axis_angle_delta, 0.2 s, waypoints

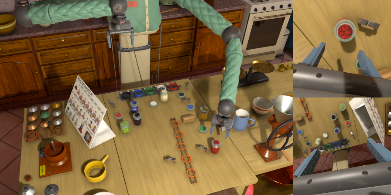R 614 -191 578, 0 0 -100, 0 -100 0, 110. L 952 300 112, -1 -1 -100, -61 -79 1, 76. Base. Camera 1899 -335 1297, -74 16 -65, 22 98 0

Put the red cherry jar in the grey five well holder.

right position: 0.0 -0.1 0.0; rotation: 0.22 -0.91 0.36 0.1
left position: 1.4 -0.8 -0.1; rotation: 0.04 -0.06 -1.00 7.7
base: 0.0 0.0 0.0
